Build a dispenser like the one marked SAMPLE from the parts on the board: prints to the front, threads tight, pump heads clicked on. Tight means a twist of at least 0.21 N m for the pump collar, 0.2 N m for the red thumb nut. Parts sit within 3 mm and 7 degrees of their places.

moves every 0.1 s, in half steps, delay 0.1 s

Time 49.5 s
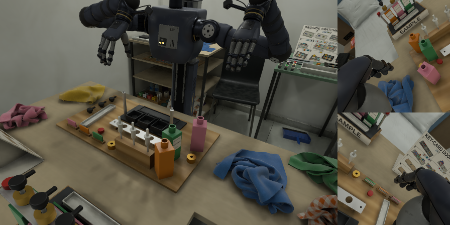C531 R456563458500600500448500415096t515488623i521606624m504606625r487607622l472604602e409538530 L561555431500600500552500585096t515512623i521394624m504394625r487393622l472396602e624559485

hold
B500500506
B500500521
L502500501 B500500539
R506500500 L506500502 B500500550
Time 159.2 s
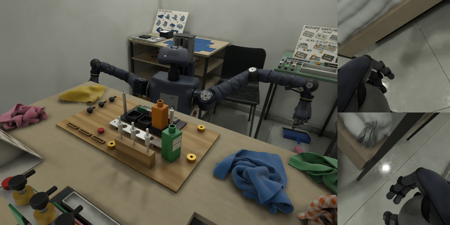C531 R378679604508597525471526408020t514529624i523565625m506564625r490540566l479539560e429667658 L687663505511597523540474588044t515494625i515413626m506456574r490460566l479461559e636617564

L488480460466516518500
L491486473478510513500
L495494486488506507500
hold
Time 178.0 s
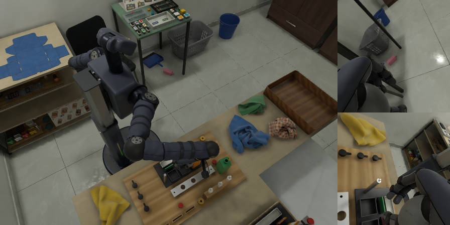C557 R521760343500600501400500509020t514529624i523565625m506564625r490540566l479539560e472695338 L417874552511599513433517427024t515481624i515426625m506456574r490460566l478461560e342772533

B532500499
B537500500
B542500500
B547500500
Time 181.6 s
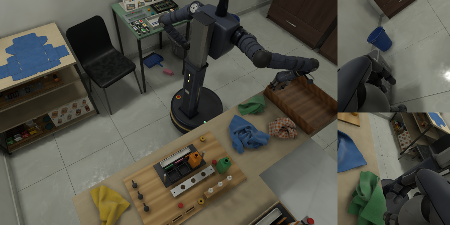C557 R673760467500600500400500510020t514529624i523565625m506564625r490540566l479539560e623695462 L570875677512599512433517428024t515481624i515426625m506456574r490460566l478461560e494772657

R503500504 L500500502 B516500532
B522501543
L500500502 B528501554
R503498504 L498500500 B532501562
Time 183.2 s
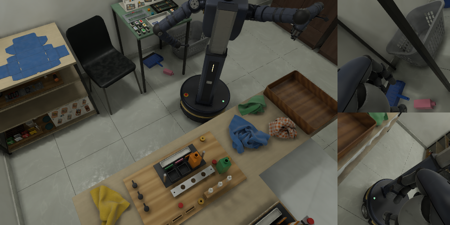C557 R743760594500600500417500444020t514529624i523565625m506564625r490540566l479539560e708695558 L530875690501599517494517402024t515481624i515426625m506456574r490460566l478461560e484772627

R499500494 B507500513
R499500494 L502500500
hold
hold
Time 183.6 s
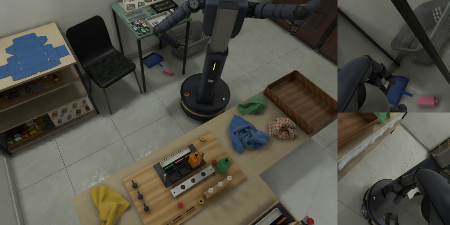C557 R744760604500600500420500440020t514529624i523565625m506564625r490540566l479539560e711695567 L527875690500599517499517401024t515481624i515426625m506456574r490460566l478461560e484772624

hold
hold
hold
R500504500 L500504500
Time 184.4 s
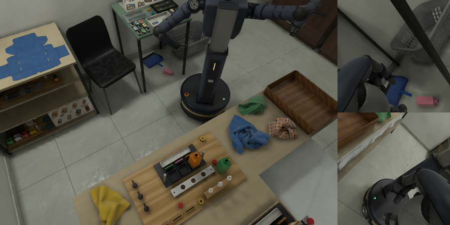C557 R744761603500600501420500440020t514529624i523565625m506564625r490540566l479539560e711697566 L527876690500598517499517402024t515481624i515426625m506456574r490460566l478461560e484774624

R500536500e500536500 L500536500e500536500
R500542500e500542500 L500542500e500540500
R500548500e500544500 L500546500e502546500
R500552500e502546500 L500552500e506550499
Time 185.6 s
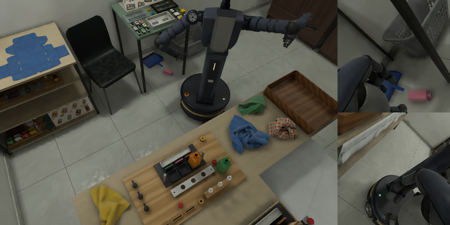C557 R744789603500600500420500440020t514529624i523565625m506564625r490540566l479539560e711723566 L527904690500598517499517402024t515481624i515426625m506456574r490460566l478461560e485800624

R500540500e500540500 L500540500e500540500
R500538500e500540500 L500538500e498540500
R500542500e500542500 L500542500e500542500
R500542500e500542500 L500542500e500542500
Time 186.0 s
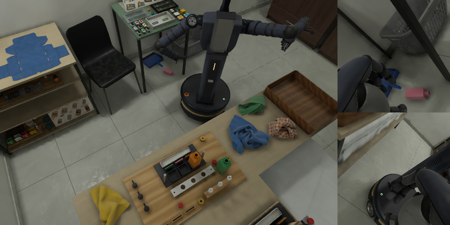C557 R744797603500600500420500440020t514529624i523565625m506564625r490540566l479539560e711732566 L527912690500598517499517402024t515481624i515426625m506456574r490460566l478461560e485809624

R500540500e500540500 L500542500e500542500
R500540500e500540500 L500540500e498540500
R500540500e500542500 L500540500e498540500
R500544500e500544500 L500542500e500542500
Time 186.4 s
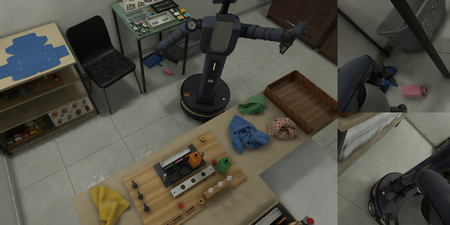C557 R744806603500600500420500440020t514529624i523565625m506564625r490540566l479539560e711740566 L527921690500598517499517402024t515481624i515426625m506456574r490460566l478461560e485818624

R500542500e500542500 L500542500e500542500
R500542500e500542500 L500542500e500542500
R500540500e500542500 L500540500e500540500
R500540500e500540500 L500540500e500540500
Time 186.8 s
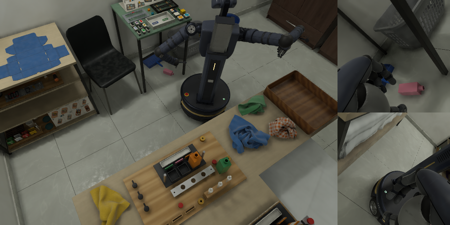C557 R744815603500600500420500440020t514529624i523565625m506564625r490540566l479539560e711750566 L527930690500598517499517402024t515481624i515426625m506456574r490460566l478461560e485827624

R500538500e500538500 L500540500e500540500
R498538500e500540500 L500540500e500540500
R498542500e500540500 L500542500e500542500
R500542500e500542500 L500540500e498540500
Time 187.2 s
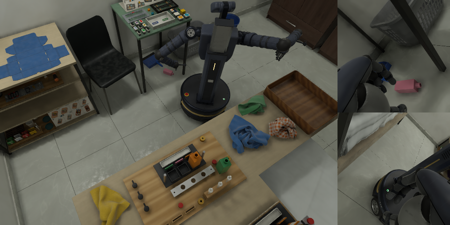C557 R744824603500600500420500440020t514529624i523565625m506564625r490540566l479539560e711758566 L527939690500598517499517402024t515481624i515426625m506456574r490460566l478461560e485835624

R500542500e500542500 L500540500e500542500
R500542500e500542500 L500542500e500542500
R500542500e500542500 L500544500e500542500
R500540500e500542500 L500542500e500542500
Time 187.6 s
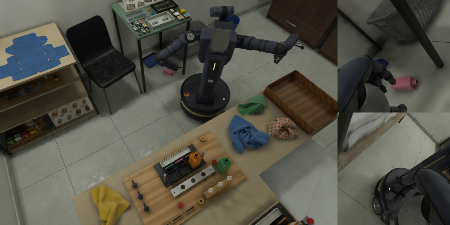C557 R744833603500600500420500440020t514529624i523565625m506564625r490540566l479539560e711767566 L527948690500598517499517402024t515481624i515426625m506456574r490460566l478461560e485844624

R500540500e500542500 L500540500e500540500
R500542500e500540500 L500540500e500540500
R500540500e500540500 L500540500e500540500
R500538500e500540500 L500540500e500540500
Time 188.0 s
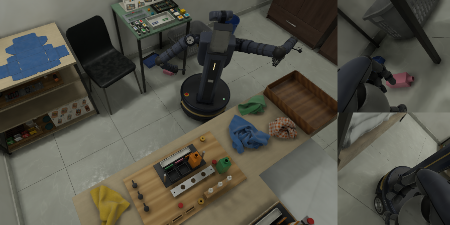C557 R744842603500600500420500440020t514529624i523565625m506564625r490540566l479539560e711776566 L527957690500598517499517402024t515481624i515426625m506456574r490460566l478461560e485853624

R500538500e500540500 L500540500e500540500
R500540500e500540500 L500540500e500540500
R500540500e500540500 L500538500e498540500
R500538500e500540500 L500538500e498538500
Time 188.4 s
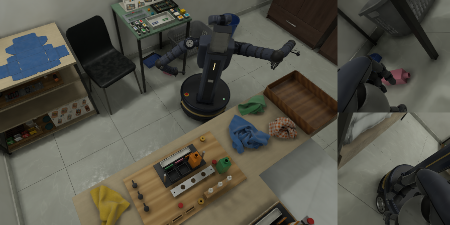C557 R744850603500600500420500440020t514529624i523565625m506564625r490540566l479539560e711784566 L527965690500598517499517402024t515481624i515426625m506456574r490460566l478461560e485862624

R500534500e498538500 L500534500e496536501
R500530500e498536500 L500530500e494532501
R500522500e498528500 L500522500e496524501
R500514500e500518500 L500516500e498516500
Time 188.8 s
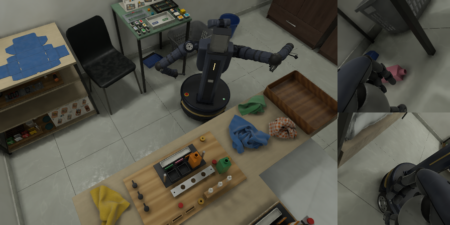C557 R744857603500600500420500440020t514529624i523565625m506564625r490540566l479539560e711793566 L527973690500598517499517402024t515481624i515426625m506456574r490460566l478461560e484870624

R500508500
L500504500
hold
R500502500
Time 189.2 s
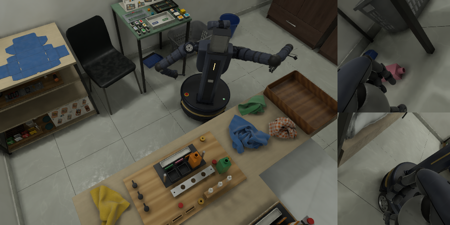C557 R744859603500600500420500440020t514529624i523565625m506564625r490540566l479539560e711795566 L527974690500598517499517402024t515481624i515426625m506456574r490460566l478461560e484872625

hold
hold
L495506517498504511500
L493512536496510521500
L492522561496514531500
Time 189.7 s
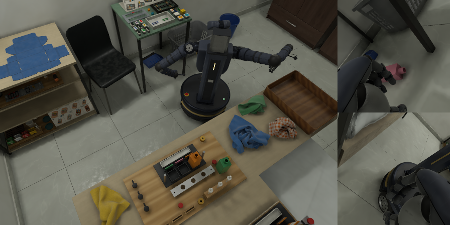C557 R744859603500600501420500440020t514529624i523565625m506564625r490540566l479539560e711795566 L527975691498599517498517401024t515481624i515426625m506456574r490460566l478461560e484872626

L492532575498518539500
L494540581498520541500
L495544578498518541500
L499548578500518539500
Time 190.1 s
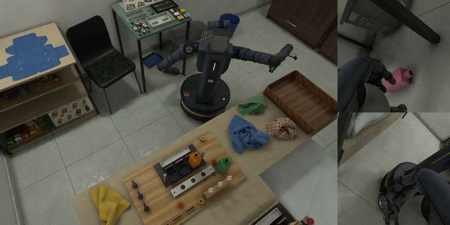C557 R744859603500600500420500440020t514529624i523565625m506564625r490540566l479539560e711795566 L524981706474595517482512402024t515481624i515426625m506456574r490460566l478461560e489881636

L499550576504518540500
L500554573506518540500
L499558567506518542500
L499554557508518539500
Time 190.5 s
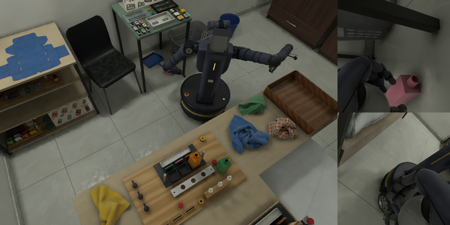C557 R744859603500600500420500440020t514529624i523565625m506564625r490540566l479539560e711795566 L523993724447581525465505407024t515481624i515426625m506456574r490460566l478461560e502893647

L498546543507516533500
L500532529505512526500
L499520516505508517500
L499510506
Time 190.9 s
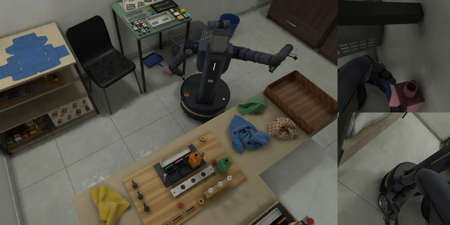C557 R744859603500600500420500440020t514529624i523565625m506564625r490540566l479539560e711795566 L522999733433566534454500411024t515481624i515426625m506456574r490460566l478461560e518902656

hold
L500500500500500500500
hold
L500502500
L502510498
L502518498
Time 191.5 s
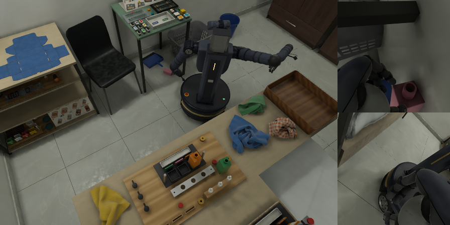C557 R744859603500600500420500440020t514529624i523565625m506564625r490540566l479539560e711795566 L522999734432564536454500411024t515481624i515426625m506456574r490460566l478461560e521903658

L502522498
L502522500
L500516500
L500510500
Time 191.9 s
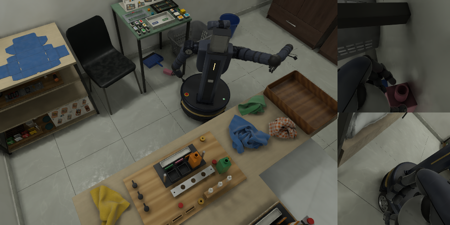C557 R744859603500600500420500440020t514529624i523565625m506564625r490540566l479539560e711795566 L522999733432564536454500411024t515481624i515426625m506456574r490460566l478461560e526904660

L500506500
hold
hold
hold
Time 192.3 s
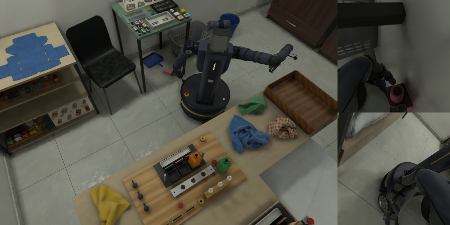C557 R744860603500600500420500440020t514529624i523565625m506564625r490540566l479539560e711795566 L522999733432564535454500411024t515481624i515426625m506456574r490460566l478461560e528905661

Lt500494500i500505500
hold
Lt500495500i500505500
Lt500495500i500505500
Li500505500
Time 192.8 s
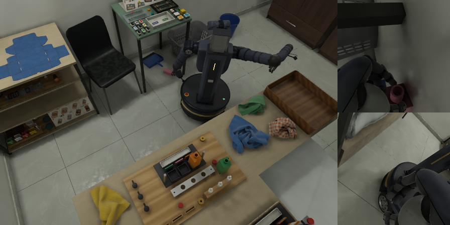C557 R744860603500600500420500440020t514529624i523565625m506564625r490540566l479539560e711795566 L522999733432564535454500411017t515476624i515430625m506457574r490460566l478461560e528905661

Lt500496500i500505500
Lt499495500i500505500
Lt500499500i500502500
Lt501486495i502515495m500500499r500500498l501500499
Lt503472489i505528488m500500497r500500497l501500497
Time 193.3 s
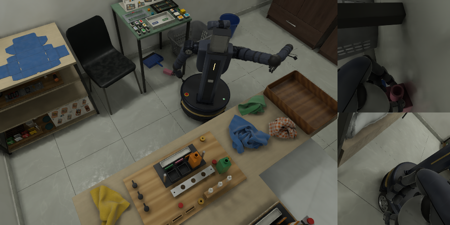C557 R744860603500600500420500440020t514529624i523565625m506564625r490540566l479539560e711795566 L522999733432564535454500411010t515471625i515435626m506457574r490460566l478461560e528905661

Lt504463482i507536481r500500497
Lt504464483m500500497r500500497l501500497
Lt505464483i506536481m500500497r500500497
Lm500500497r500500497l500500498
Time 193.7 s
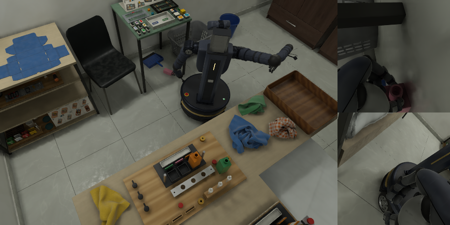C557 R744860603500600500420500440020t514529624i523565625m506564625r490540566l479539560e711795566 L522999733432564535454500411006t515468624i517437625m506456571r490460563l479461557e528905661

Lm500500497r500500497l500500498
hold
Lm500500497r500499497l500499498
hold
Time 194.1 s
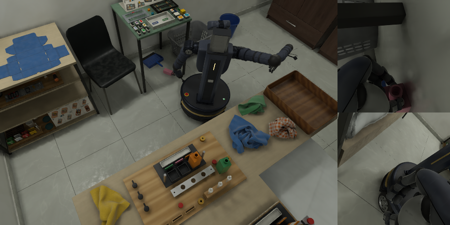C557 R744860603500600500420500440020t514529624i523565625m506564625r490540566l479539560e711795566 L522999733432564535454500411006t515468624i516438625m507456568r490460560l479461554e528905661

Lm500500497l500499498
hold
Li507535482m500499498r499499499l500499499
hold
hold
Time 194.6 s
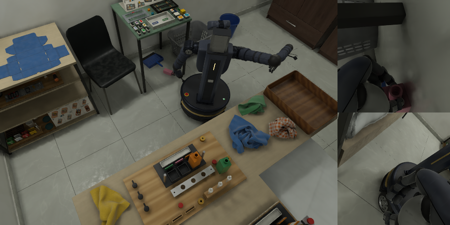C557 R744860603500600500420500440020t514529624i523565625m506564625r490540566l479539560e711795566 L522999733432564535454500411007t515468624i515437625m507455563r490459557l478459551e528905661

L500496500r500498499
L500492500
L500490500
L498484500
L498476500t505471488i506529487m500499499l500499499
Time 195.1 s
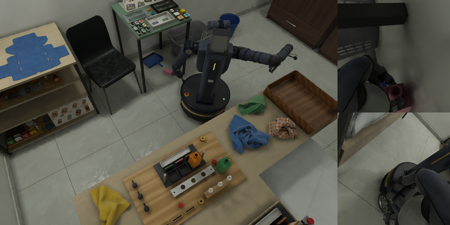C557 R744860603500600500420500440020t514529624i523565625m506564625r490540566l479539560e711795566 L522999733432564535454500411007t515468624i515438625m507455563r490457556l478458551e526904660

L500470500t504479493i504522492m500499498r500499499
L500464500t502484495i503517494
L500460500m499500500
L500458500m500500501
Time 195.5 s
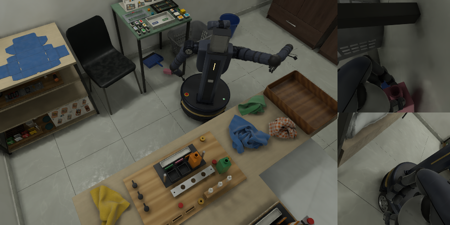C557 R744860603500600500420500440020t514529624i523565625m506564625r490540566l479539560e711795566 L522999733432565535454500411008t517469624i516437625m507454561r490456555l478457550e519902656

L500458500
L500464500
L500470500
L500484500
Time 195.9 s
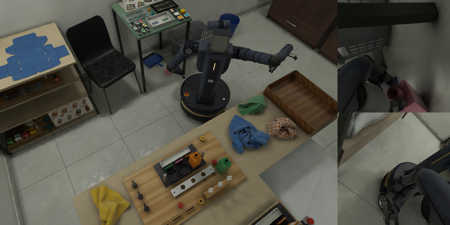C557 R744860603500600500420500440020t514529624i523565625m506564625r490540566l479539560e711795566 L522992733432565535454500411008t517469624i516438625m507454562r490456555l478457550e512899652

Lt500479493i503520493r500500501
Lt501476491i504524490
Lt501472489i505527488
L500498500t502468485i506532484
